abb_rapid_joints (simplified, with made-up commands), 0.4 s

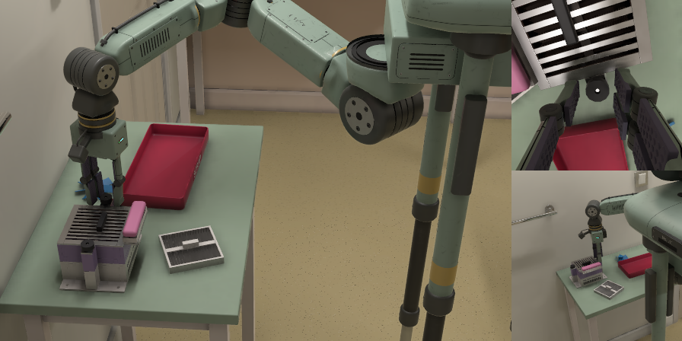R joints 45 108 -92 104 107 -84 164, 712 71 837, 0 0 -100, 96 -26 0, 35. Torso joints 581. Base. Camera 328 1284 1690, 8 -84 -54, -100 -9 0
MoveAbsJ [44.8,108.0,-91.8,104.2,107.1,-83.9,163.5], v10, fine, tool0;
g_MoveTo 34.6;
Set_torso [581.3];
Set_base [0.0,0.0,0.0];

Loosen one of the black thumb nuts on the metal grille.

MoveAbsJ [44.8,107.9,-91.9,104.2,106.9,-83.9,163.5], v10, fine, tool0;
g_MoveTo 0.0;
